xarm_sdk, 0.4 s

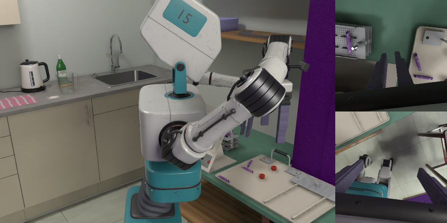R 342 -147 406, 0 0 -100, 0 -100 0, 128. L 441 464 126, -8 8 -99, 72 -68 -12, 19. Base. Camera -27 -1095 821, 5 94 -34, 100 -6 -2
right.set_servo_cartesian([342.5, -147.1, 406.1, 179.9, 0.0, 0.0])
right.set_gripper_position(850)
left.set_servo_cartesian([441.4, 463.8, 126.2, -173.4, -0.4, 46.4])
left.set_gripper_position(123)
base.move(0.0, 0.0, 0.0)

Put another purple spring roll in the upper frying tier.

right.set_servo_cartesian([342.4, -147.3, 406.1, 180.0, 0.0, 0.0])
left.set_servo_cartesian([453.4, 373.8, 101.6, -169.3, -0.2, 55.6])
base.move(-0.3, 0.1, 0.0)
